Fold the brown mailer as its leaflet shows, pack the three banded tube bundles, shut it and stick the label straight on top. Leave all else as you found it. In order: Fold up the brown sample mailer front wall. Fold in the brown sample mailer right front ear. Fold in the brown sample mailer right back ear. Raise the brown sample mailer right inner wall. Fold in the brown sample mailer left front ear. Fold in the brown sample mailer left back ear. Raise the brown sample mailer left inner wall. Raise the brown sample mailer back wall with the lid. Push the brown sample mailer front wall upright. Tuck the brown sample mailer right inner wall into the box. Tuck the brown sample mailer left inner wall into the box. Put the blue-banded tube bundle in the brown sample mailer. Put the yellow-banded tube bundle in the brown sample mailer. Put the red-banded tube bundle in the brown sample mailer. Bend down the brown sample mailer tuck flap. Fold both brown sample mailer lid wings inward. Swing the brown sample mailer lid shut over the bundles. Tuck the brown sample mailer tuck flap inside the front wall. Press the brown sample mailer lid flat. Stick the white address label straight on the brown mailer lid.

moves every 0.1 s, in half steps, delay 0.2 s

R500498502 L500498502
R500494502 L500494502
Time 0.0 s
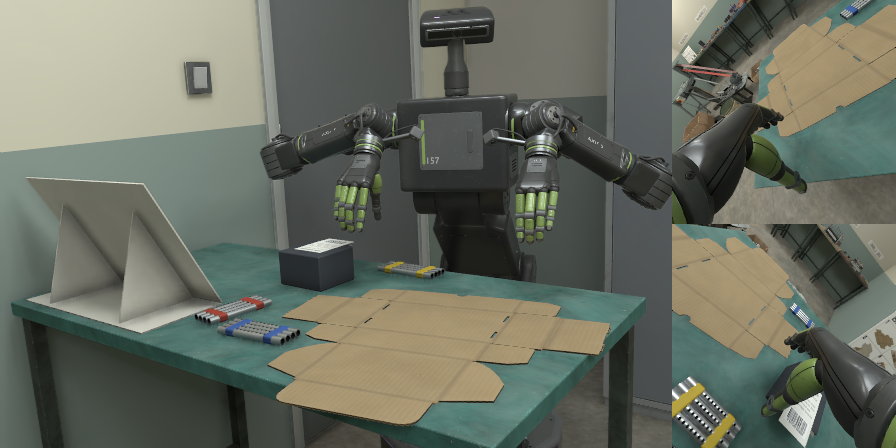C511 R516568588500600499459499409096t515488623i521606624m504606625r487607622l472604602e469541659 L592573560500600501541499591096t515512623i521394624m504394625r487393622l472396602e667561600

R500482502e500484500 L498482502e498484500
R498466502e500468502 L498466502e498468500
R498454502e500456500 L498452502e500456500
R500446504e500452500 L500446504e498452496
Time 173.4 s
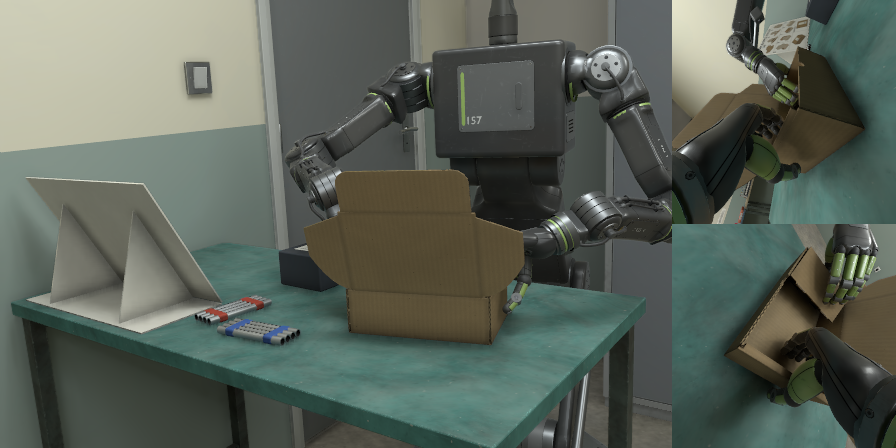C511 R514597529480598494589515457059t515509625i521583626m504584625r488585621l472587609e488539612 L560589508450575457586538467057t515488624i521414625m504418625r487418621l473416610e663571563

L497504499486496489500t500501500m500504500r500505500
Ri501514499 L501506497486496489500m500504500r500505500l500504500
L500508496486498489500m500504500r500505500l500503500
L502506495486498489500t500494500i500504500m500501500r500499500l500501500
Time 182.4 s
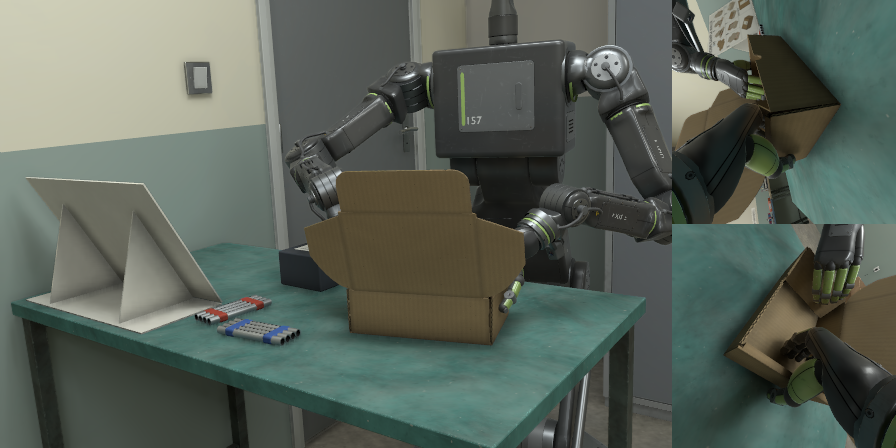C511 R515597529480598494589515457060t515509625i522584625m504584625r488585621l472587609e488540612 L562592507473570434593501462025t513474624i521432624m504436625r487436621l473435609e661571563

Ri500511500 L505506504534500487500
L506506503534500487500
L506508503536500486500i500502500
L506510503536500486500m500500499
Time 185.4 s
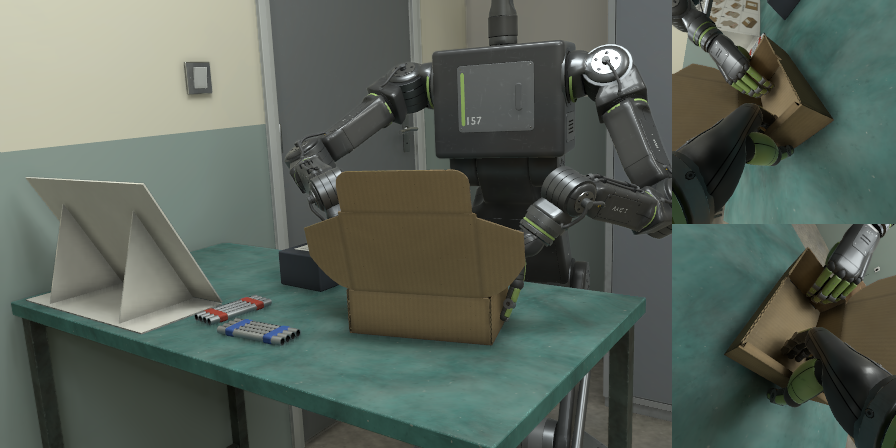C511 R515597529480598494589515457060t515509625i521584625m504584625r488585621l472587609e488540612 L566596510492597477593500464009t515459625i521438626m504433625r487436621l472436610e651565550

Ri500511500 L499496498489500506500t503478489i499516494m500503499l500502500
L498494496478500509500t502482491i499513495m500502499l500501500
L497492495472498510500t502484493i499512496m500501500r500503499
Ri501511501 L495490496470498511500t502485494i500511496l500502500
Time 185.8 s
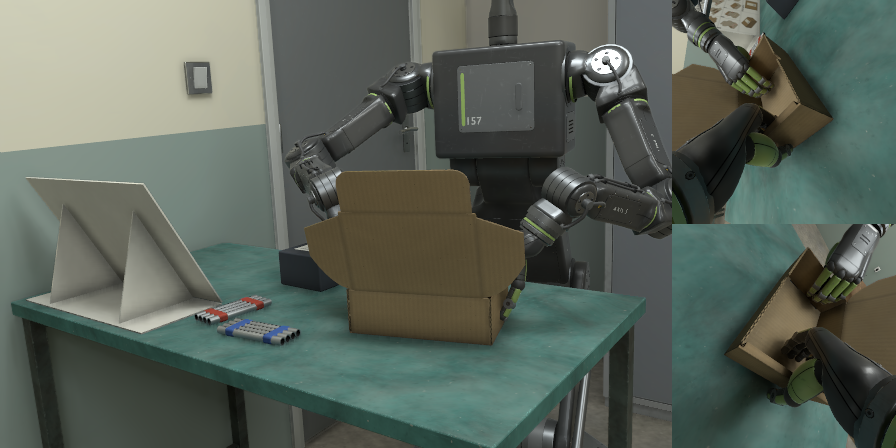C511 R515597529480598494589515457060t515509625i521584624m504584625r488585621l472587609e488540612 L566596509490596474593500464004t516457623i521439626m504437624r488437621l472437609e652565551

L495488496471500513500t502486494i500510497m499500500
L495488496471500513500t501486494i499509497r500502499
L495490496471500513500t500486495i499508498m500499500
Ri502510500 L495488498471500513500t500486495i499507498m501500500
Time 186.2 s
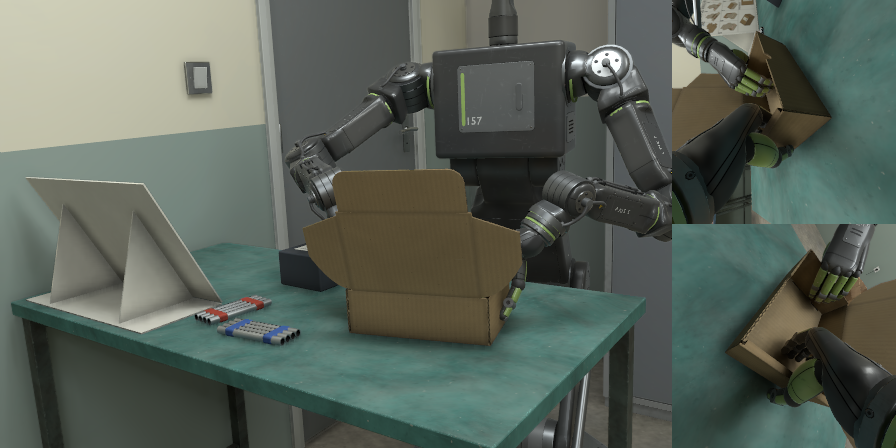C511 R515597529480598494589515457060t515509625i520585625m504584625r488585621l472587609e488540612 L565595508483588455593499464006t516459624i522440625m504437624r488437621l472437610e657568555

Ri503510500 L495488498470500511500t499486495r500501500l501502499e513516534
L495490496470500511500i499506498
R499526512 L495492496471500513500
Ri504509500 L494492497472500512500t498486495r500502499l501501500
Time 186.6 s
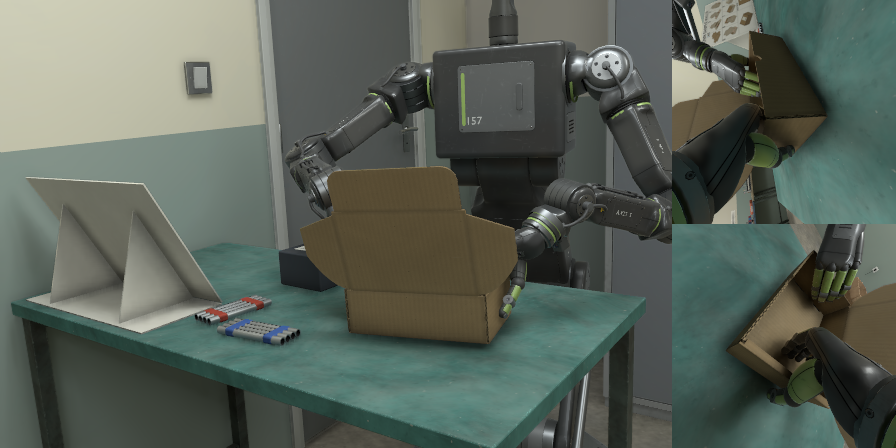C511 R515596528481598493589515456061t515509625i520585626m504584625r488585621l472587609e488539612 L564593506476574437593499464007t517460624i521441625m504437624r488437621l472437610e661570561

Ri504508500 L495492498481500507500
Ri504507499 Lt498487495
Lt497487495r500501500l499500500
Ri504506499
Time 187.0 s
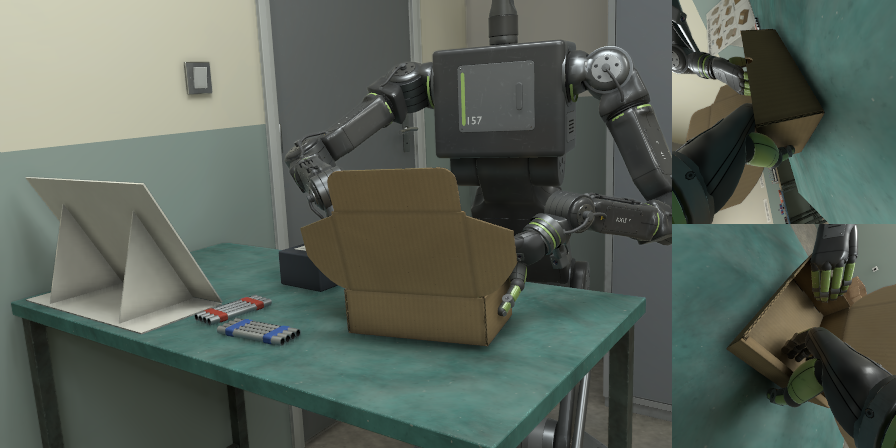C511 R514596528480598493589515456061t515509625i520586626m504584625r488585621l472587609e488539612 L564592505472559425593499464006t517460624i521441625m505437624r488438621l473438609e663572566

Ri505506500 L498498501
Ri505505501 L498502501l500501500
L496508502i500506498
R502524512i504504501 L496510502t497487495
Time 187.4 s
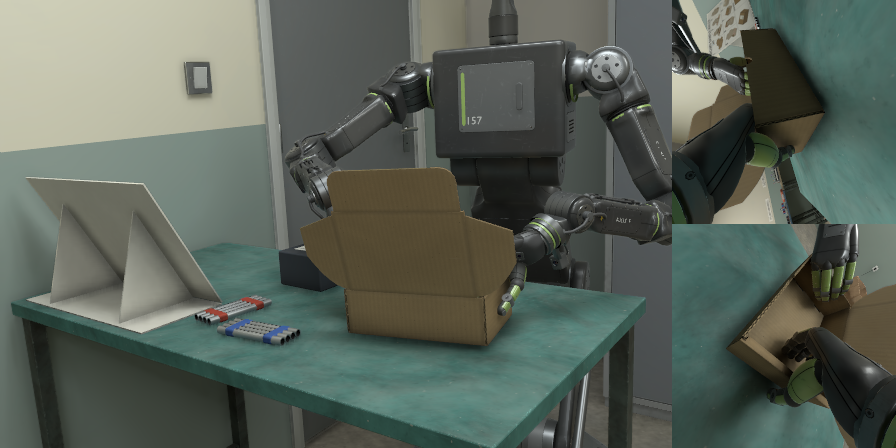C511 R514596528480598493589515456061t515509625i520587625m504584625r488585621l472587609e488539612 L564592504471559425593499464006t517460624i521441625m505437624r488437621l473438609e663572566

L497512504
R502524512i504504500 L497512504
L497518504t497487495i500505498
R500526513i505504500 L497522504r500501500
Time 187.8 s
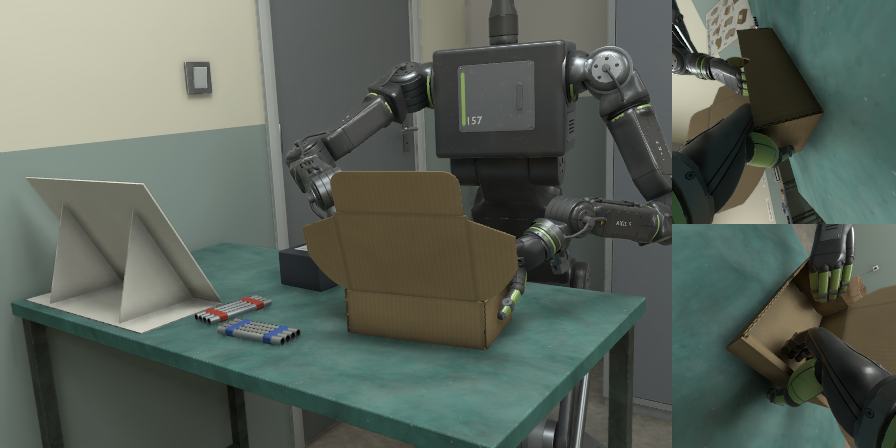C511 R514597528480598493588515456061t515509625i521586626m504584625r488585621l472587609e488540612 L563594504471559424593500464006t516460624i521441625m505437624r488438621l473439609e663573567

L499526503502500499500t498487495
Ri505503501 L499530503
R502528512 L499532503t502486495i499506498
hold
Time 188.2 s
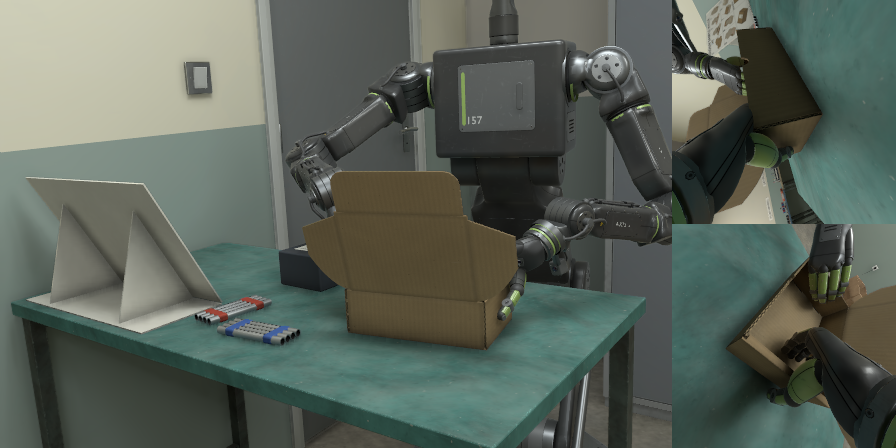C511 R514597528480598493588515456061t515509625i521586625m504584625r488585621l472587609e489540612 L563594504471559424594500465007t515461624i521441625m505437624r488438621l473439609e663573567

Ri505503500
R499528512
hold
Ri505503501 Lt504482493i500508497r500502500l500501500
L498532501t505472487i500513495m500504499r500503499
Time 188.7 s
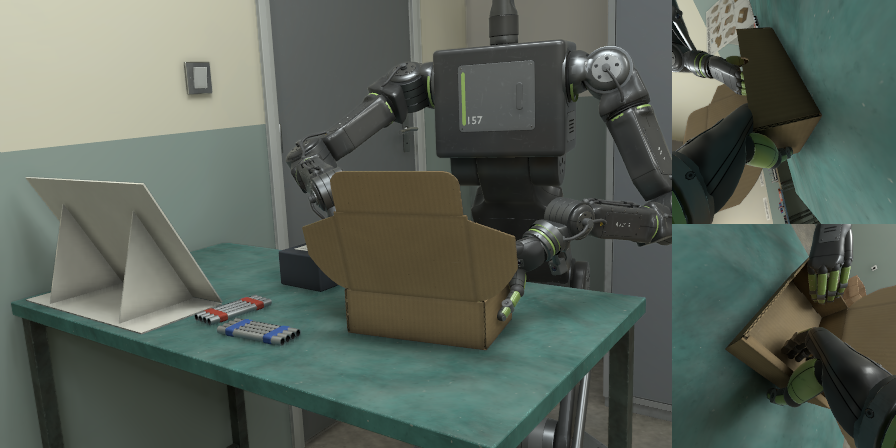C511 R515597528480598493588515455060t515509625i521585625m504584625r488585621l472587609e489540612 L563595505472560425594501465007t513461624i520442625m505437624r488438621l473438609e663573566

L498534501t506467483i499516494m500505498r500504499l500502500
L499534503
R499530512i505502501 L499536503i499516493l500502499
Lr501504499l500503499
Lt507467483
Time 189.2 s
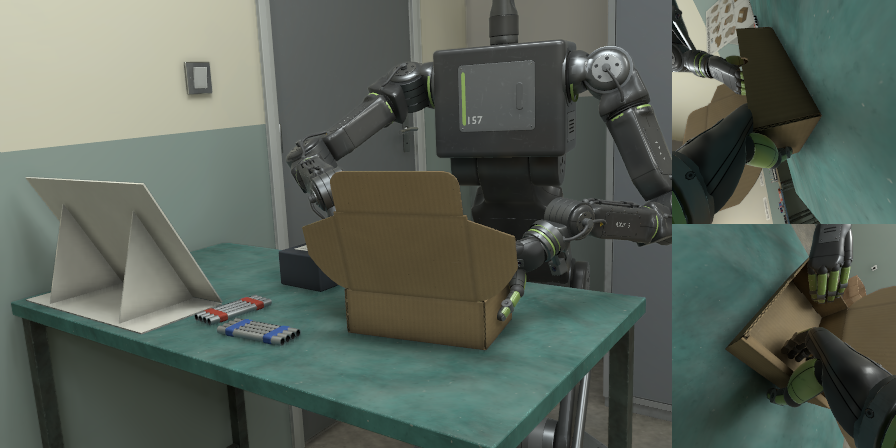C511 R515597528480598493588515455060t515509625i521585625m504584625r488585621l472587609e489540612 L563595504472560425594501465005t513460624i520442625m505439623r487439621l472439609e663573566

Ri506503500 L498536501l501502500
hold
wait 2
L498540501t503482493i500508497m500501499r500502499l500501500
L498538501t499500500i500501500m500501500r500501500l499500500
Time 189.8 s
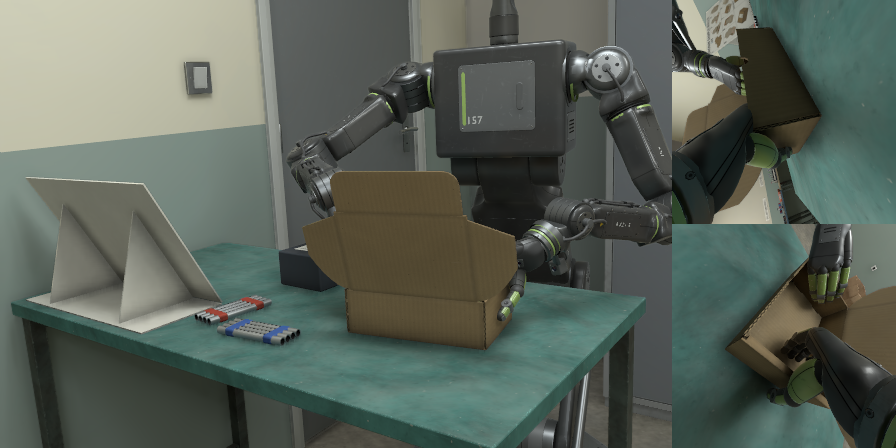C511 R515597528480598493588515455060t515509625i521585625m504584625r488585621l472587609e489540612 L563595505472560426594501465004t512460624i520443624m504440623r488439621l472439609e663573566

Lt500502500i500498500m500498500r500498500l500498500
Lt501502500i500497500m500497500r500497500l500497500
Ri503502501
Li499500500m500502500r500501500
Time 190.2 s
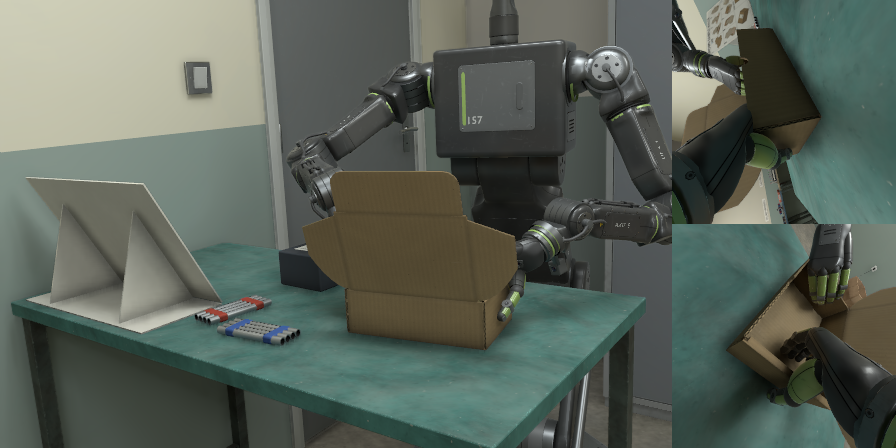C511 R515597529480598493588515456060t515509625i523585625m504584625r488585621l472587609e489540612 L563595505471561426594501465008t511463624i520442625m504440623r488439621l472439609e663572566

Ri502502501 L502534499i500501500m500505500
hold
Ri501503501 Lt501498499
hold
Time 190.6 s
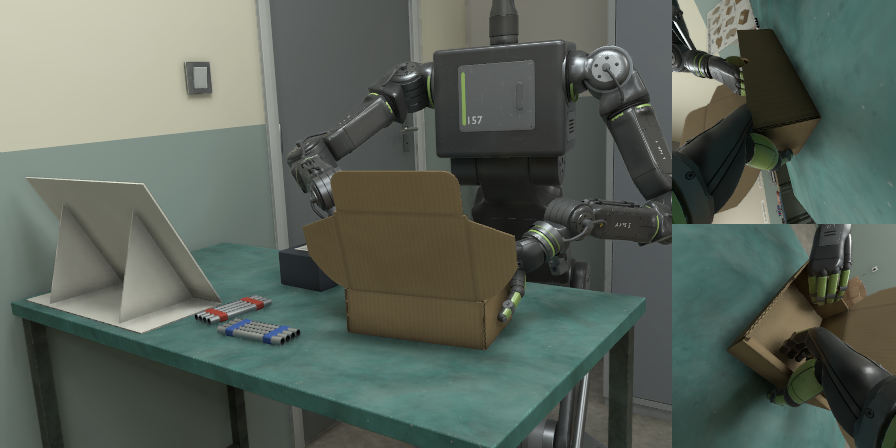C511 R515597529481598493589514456060t515509625i523584625m504584625r488585621l472587609e489540612 L563596505471561427593501464010t512465624i519440625m504440623r488438621l472436610e663572565

Ri500503501
Ri500504500 Lm500502500
hold
Ri500504500 Lm500502499
Lt501497500m500502499
hold
Lm500502499
Ri500504501 L502528499t502513500i500489501m500492500r500490500l501491500
L502520499t504529499i500476501m500475501r500479500l500481500
R494526505 L502510499t504532498i501478500m500474501
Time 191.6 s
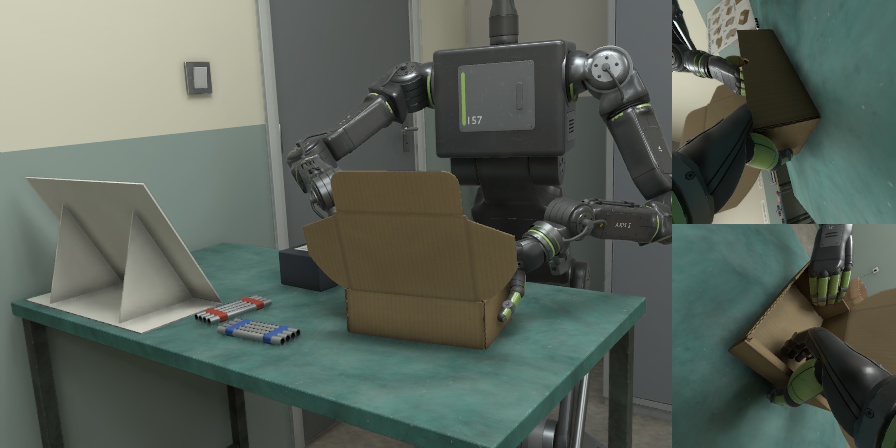C511 R515597529481598493589515457060t515509625i521584625m504584625r488585621l472587609e489540612 L563595505471561427593501464008t512464624i520441625m504442623r488438621l472436610e663572565

R495520507505500506500i500505501 L503500501t502523498m500483501r500488500l501489499
R495514507 L503484501499500498500t499505500m500495501r500495500l501494499
R496508509503502505500i501505500 L500464500510500493500t499496501r500497500l500496500
R497496508 L498440501520498490500t499494501i500499500
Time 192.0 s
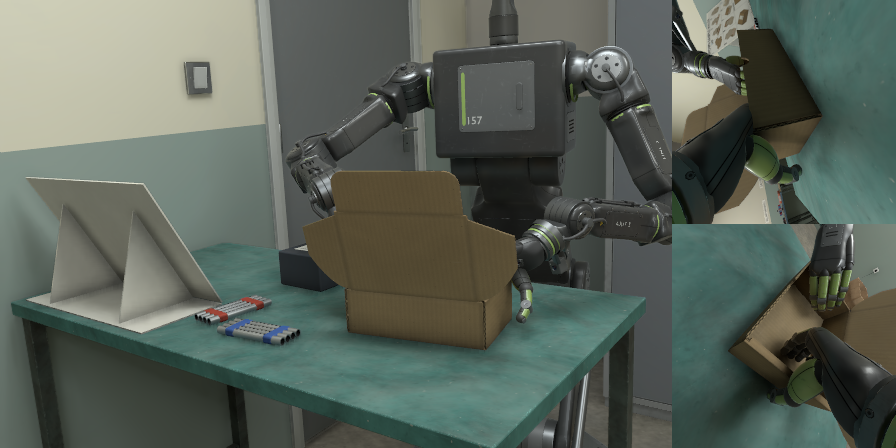C511 R515597529481598494589515457060t515509625i521584626m504584625r488585621l472587609e489540612 L563595505471561426593500464064t517495623i520417625m504416624r488418622l472417610e663572566

R501478506502500504500 L498424501527498486500
R502456504i501500500 L501420502527500483500e458470441
R501440502i499497500 L502434504524500485500
R503432501i499496500 L500458504516500492500
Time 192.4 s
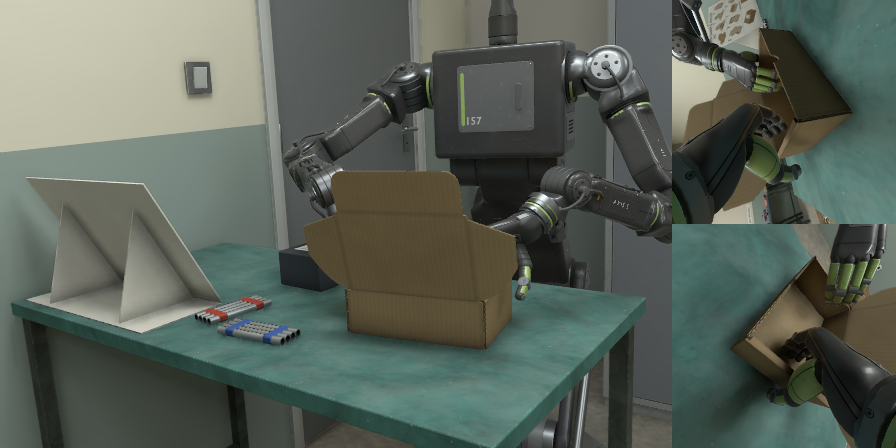C511 R515595530480598495589516457062t515509625i522588626m504584625r488585621l472587609e487539613 L563583505477572435594498465061t515491624i521416625m504416625r488415622l472413609e659569557

R504432503 L502482504
R503440501
R503452501
R501468502
